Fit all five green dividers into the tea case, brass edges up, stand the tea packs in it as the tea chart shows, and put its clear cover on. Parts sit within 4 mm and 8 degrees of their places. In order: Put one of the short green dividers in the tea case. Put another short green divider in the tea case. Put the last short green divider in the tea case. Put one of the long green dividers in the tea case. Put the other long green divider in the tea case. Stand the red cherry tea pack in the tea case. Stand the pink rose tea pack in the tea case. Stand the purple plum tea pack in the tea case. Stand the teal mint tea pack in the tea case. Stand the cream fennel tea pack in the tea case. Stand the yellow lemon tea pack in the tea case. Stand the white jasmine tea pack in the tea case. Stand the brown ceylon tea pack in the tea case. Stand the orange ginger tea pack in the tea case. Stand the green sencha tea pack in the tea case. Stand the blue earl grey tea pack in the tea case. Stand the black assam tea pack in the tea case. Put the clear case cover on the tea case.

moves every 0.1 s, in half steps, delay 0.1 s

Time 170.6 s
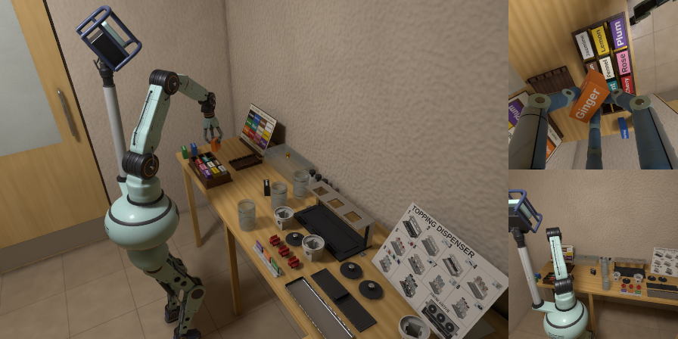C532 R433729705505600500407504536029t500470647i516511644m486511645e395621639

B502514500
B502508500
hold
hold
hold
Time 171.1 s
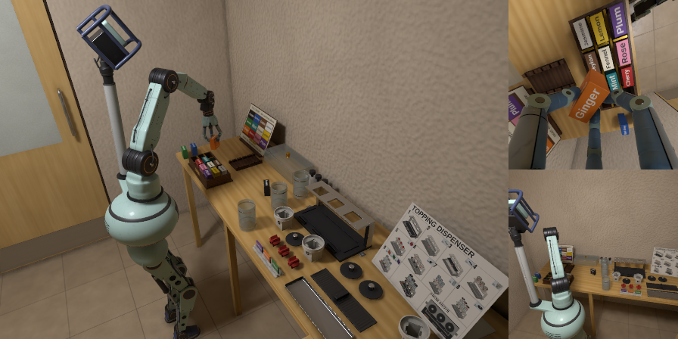C532 R433729709505600501407504536029t500470647i516511644m486511645e394621643

hold
hold
hold
hold
hold
R474502511500486500500
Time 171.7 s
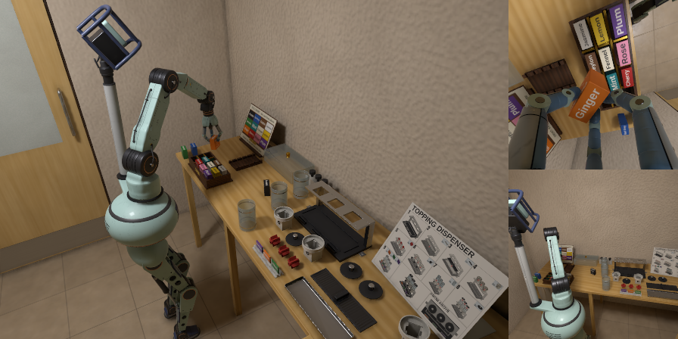C532 R432729709505600501407504536029t500470647i516511644m486511645e394621643

R446504523498470501500
R426508533496458501500
R415516536497452503500i497496498m505494497
R412522535497450503500
R414530532499448502500
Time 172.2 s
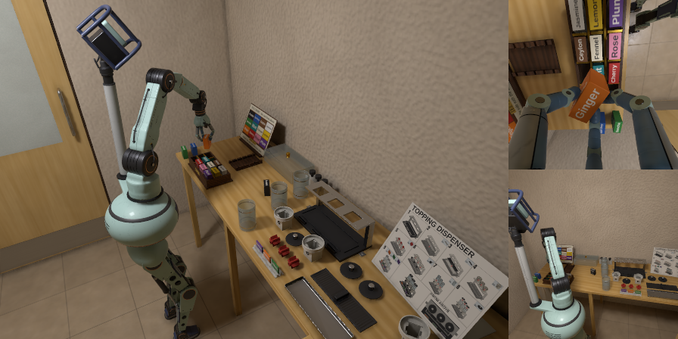C532 R418731715504600500400504508029t500470647i516511644m486511645e389622647

R421542530499446502500
R436550524497448505500
R459552516499456504500
R481548507501468502500
R492532502501482502500
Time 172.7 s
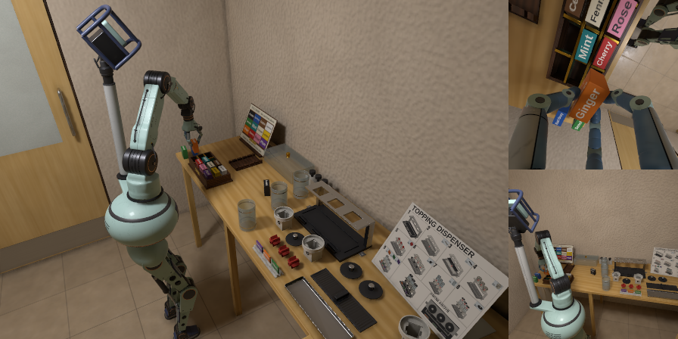C532 R399743723502600499408501462029t500470647i516511644m487511645e383627656

hold
R500500500500500500500
hold
hold
hold
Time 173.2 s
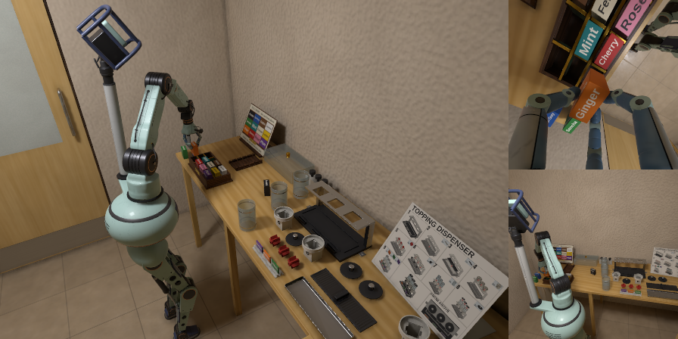C532 R398747723501600499411501455029t500470647i516511644m487511645e383629658

hold
R497512503501502502500
R495524505503504503500
R495536505
R497542503
R498548501m504492497
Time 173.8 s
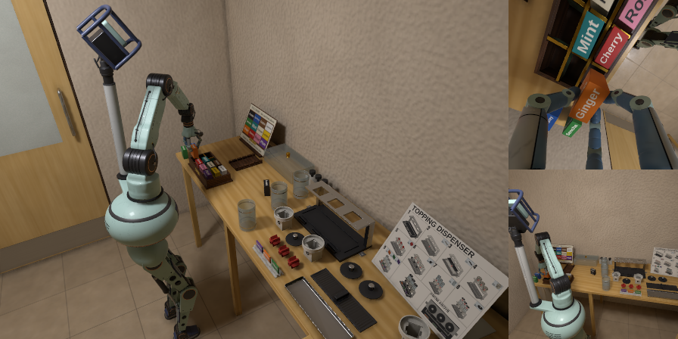C532 R397753724500600500410500456029t500470647i516511644m487511645e384631660

R500548500
R499546498
R499542498
R500534500
R500524500
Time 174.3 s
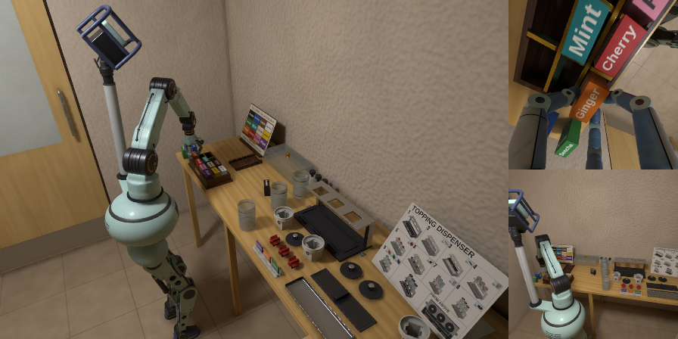C532 R397766724500600500410500456029t500470647i516511644m486511645e385638666

R500512500
hold
Rm505494497
hold
hold
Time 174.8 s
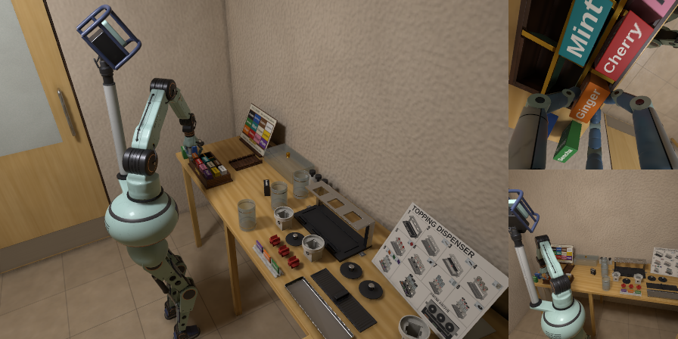C532 R397767724501600501410501456029t500471647i516512644m487512644e385639667

R498506499t500505499i498498500m502496499
Rt500499500i499500500m500499500
R498506499t500498500i502501500m498501500
R498502499t500496500i504501500m496501500
R498480501t500495500i505502500m496502500
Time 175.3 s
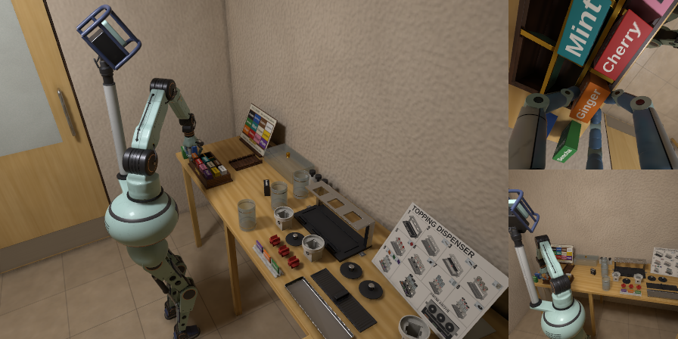C532 R397767724501600501410501456032t500469646i517513644m486513645e385639667

R500456500499504502500
R499440504499532502500t500499500i504502500m493503500
R499440511500562500500t500502500i505501501m492502501
R496448522500580500500i505501502m492501501
R492456531498588501500t500502500i504501502m494501501
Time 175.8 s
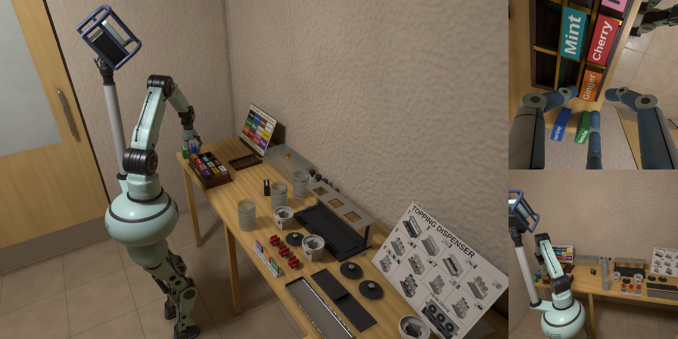C532 R396754726500600501401500486044t500466646i524515645m477516645e384633662

R489466536498592501500i503501501
R488474539500592500500
R484482540500590500500
R483490542500590500500
R479496543500592500500
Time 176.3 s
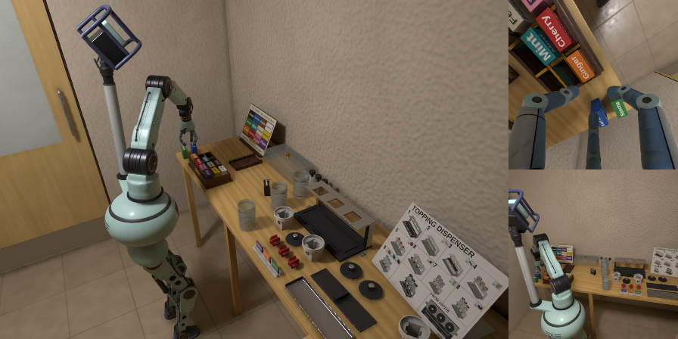C532 R393746737500600500431500572048t500468646i528516646m473517646e381636665

R476498542500592500500
R476502540500594500500
R476504540500592500500
R473508539502590499500
R471510539502592499500
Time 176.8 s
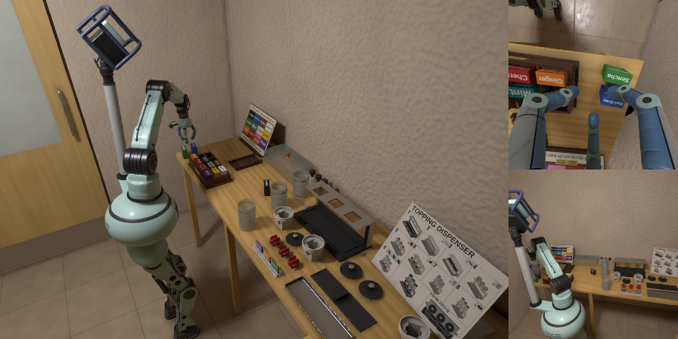C532 R387747747500600499501501600048t500468646i528516646m473517646e378642670

R471512539500592500500
R475518536500592500500
R479528531502590499500
R484538523502588499500
R490542515502574499500
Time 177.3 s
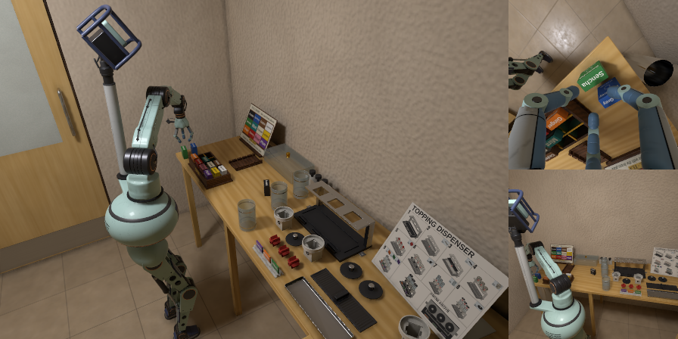C532 R380752756500600500576500565048t500468646i528516646m473517646e375651677

R496540507500556500500
R499524502500530500500
R500508500502510499500
hold
hold
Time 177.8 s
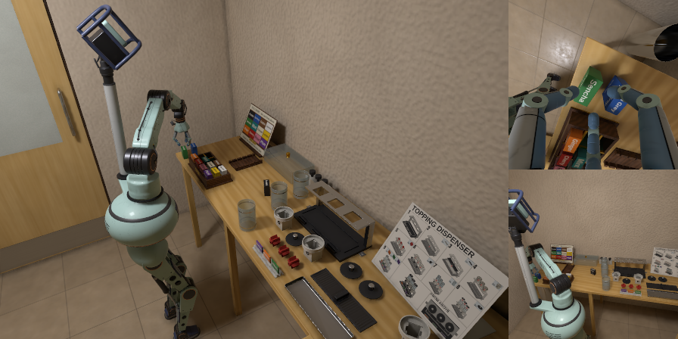C532 R379759758500600500594500535048t500468646i528516646m473517646e374657680

hold
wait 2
R501522496t500494500i505503500m494502500
R502540491
R502546493t500496500
R501536498
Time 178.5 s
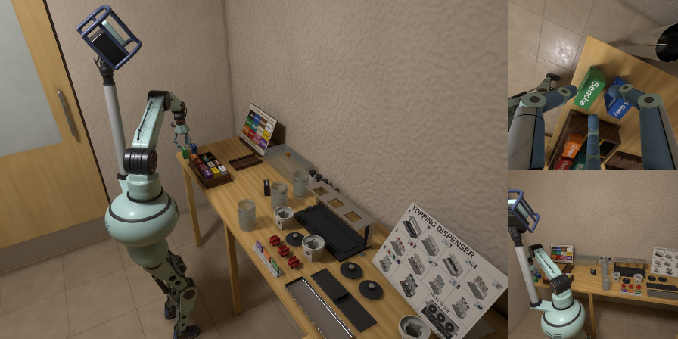C532 R380764757500600500594500535058t500462646i532519646m468518646e374659681

R499524498
hold
hold
hold
Rt500505500i496497500m504498500
R500502500
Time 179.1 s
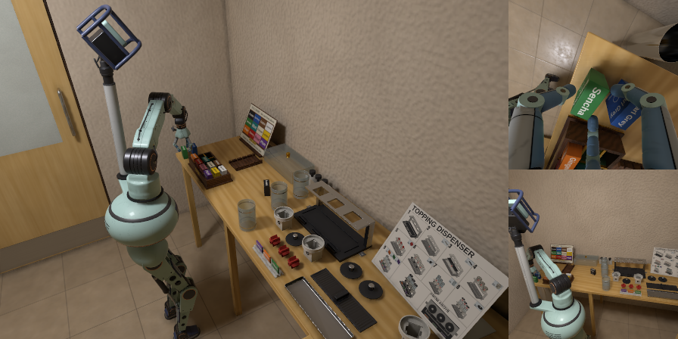C532 R380768756500600500593500535060t500462647i533519646m467519646e374661682

Rt500505500
R500502500t500505500i496498500m504498500
R500502500t500505500i496498500
R500504500t500505500i496498500m503498500
Rt500505500i496498500m503498500
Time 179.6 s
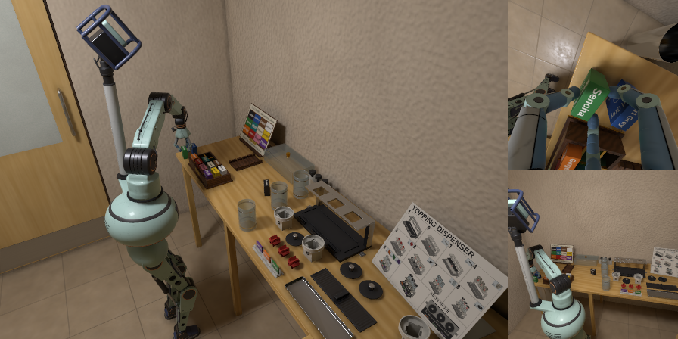C532 R380769756500600500593500535046t500470646i527516646m472516646e374661682

Rt500499500i496498500m503498500
Ri501500500m503498500
R500494500m504498500
R500474500m504498500
R502450499499500502500t500503499i498498499m501499499
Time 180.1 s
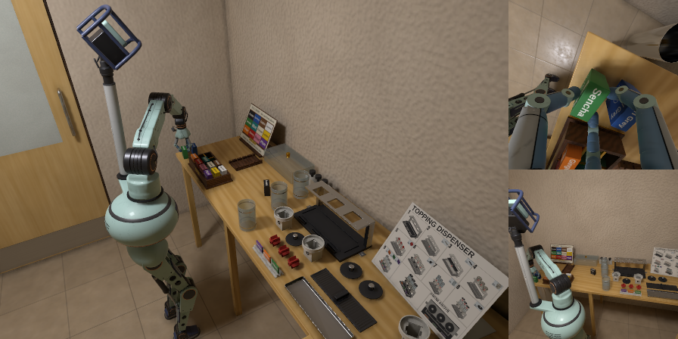C532 R380768756500600500593500535043t500470647i526515647m476514646e374660681

R509426489497498505500t500506498i493495498m504497498
R521410478498494507500t500509497i489493496m508495496
R541406460496492507500t500509497i490494496m509494496
R564414445496494507500t500510497i493495497
R584434437496494507500i496495499m504494499
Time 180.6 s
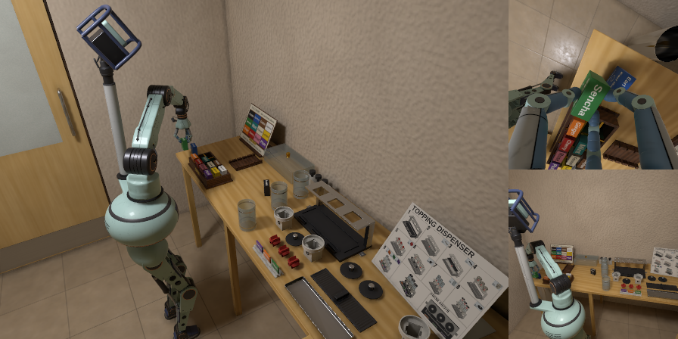C532 R386747750496600498592505539033t500471646i518513644m482513644e380644672

R598458433494494508500t500510497i498495499m503494499
R596488436495494505500i498494499m503493498
R588510442495496505500
R561530458497496503500
R535542476t500509497m502492498
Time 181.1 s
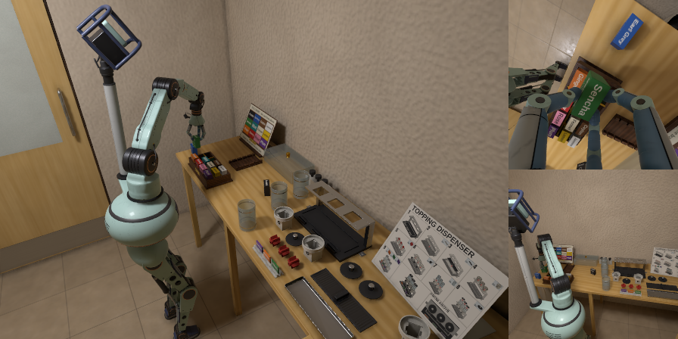C532 R408740734490599496590511543033t500472646i518513645m482513645e390637664

R514530490498500501500
R504512499
Rt500510497i499494499m502493498
hold
hold
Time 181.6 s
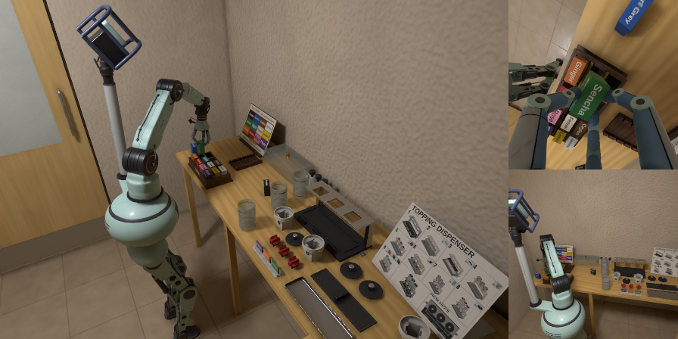C532 R412746731489599494589512544033t500471647i518512645m481512645e393639664

hold
hold
R501502496506500500500i500494499m501492499
R502502493511500501500
R504502493515498502500
R504508493518498503500
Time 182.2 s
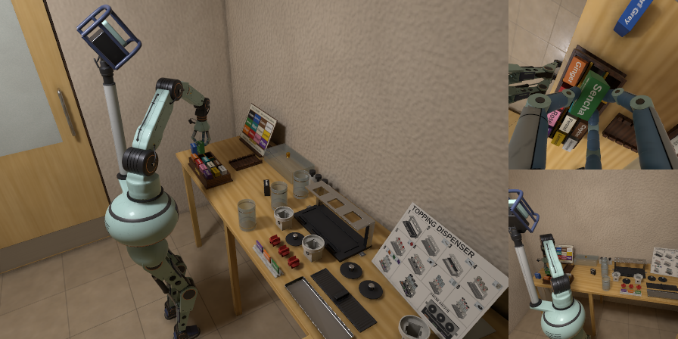C532 R412747731489599498589511544033t500471647i519512645m481511645e394637663

R503524495516500504500i501494499
R501540496509500502500
R499550498504500501500
R499552502
R499552502
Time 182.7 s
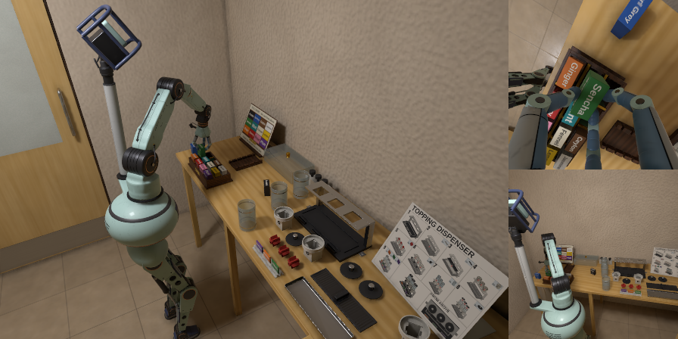C532 R413756730487599509589508546033t500471647i519512645m481511645e396639662

R498552501
R498542501
R500532500
R500516500
R500506500
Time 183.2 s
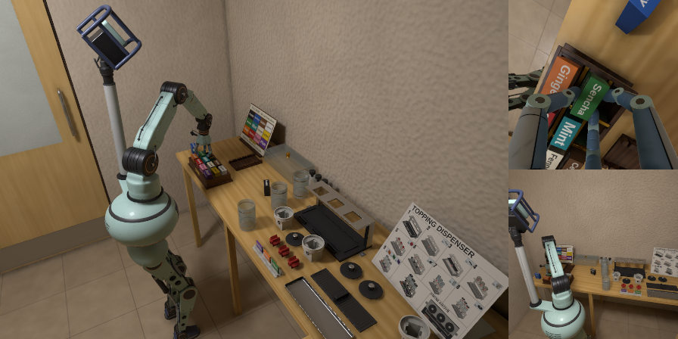C532 R413766730487599509588508546033t500470647i519512645m481511645e398644666

hold
Ri501494499m500494499
hold
hold
Rt500506498i500498500m500497500
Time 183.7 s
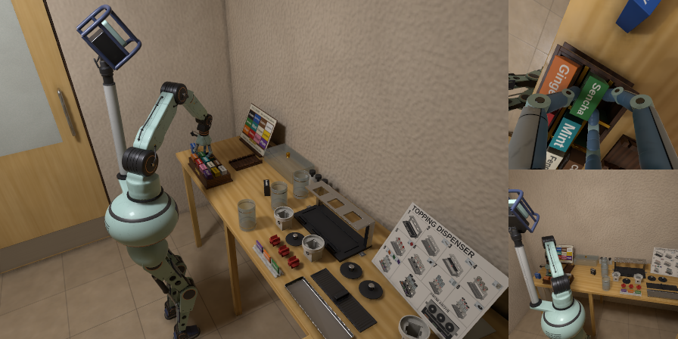C532 R413767730487599509589507546033t500470647i520510645m482511644e398644666

R501504502t500501500i500501500m500500501
Rt500498500i502501500m498501500
R501500502t500496499i504502500m496502500
R501478502t500497499
R501452504m496502501
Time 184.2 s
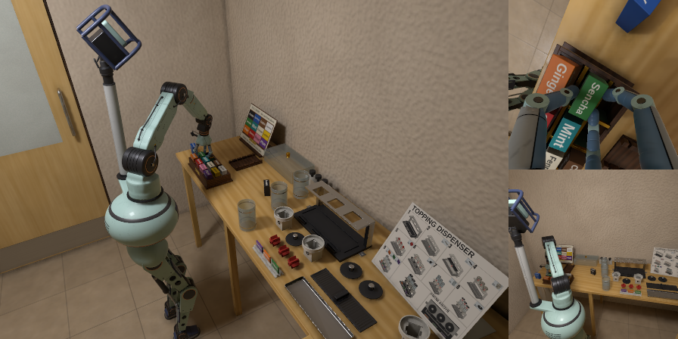C532 R413767730487599509589507546037t500466647i521512645m482511643e398644666

R494436510498502499500
R484434525496504495500t500502500i503502500m496502501
R468442555493506491500i504503501m495503502
R456456579491506490500t500502500
R448476596491506490500i503502501m497502501
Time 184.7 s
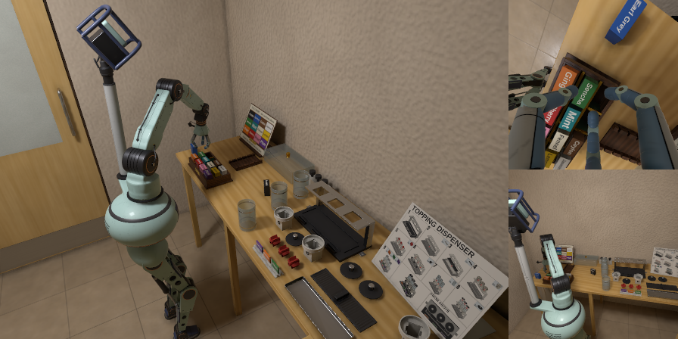C532 R409751736491599507590505543044t500466647i525514645m476514645e392639665

R443496601493506491500m498501501
R445518594496506493500
R454534581496504493500
R468548557498502494500
R484552531
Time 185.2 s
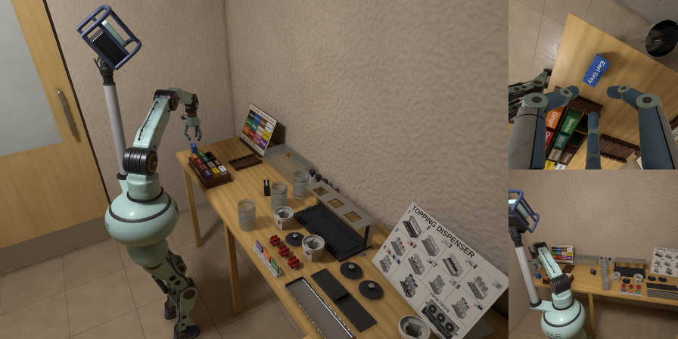C532 R396752761498600500592501538049t500467647i528516646m472516647e382660680

R495534512502502499500
R499512502
hold
hold
hold
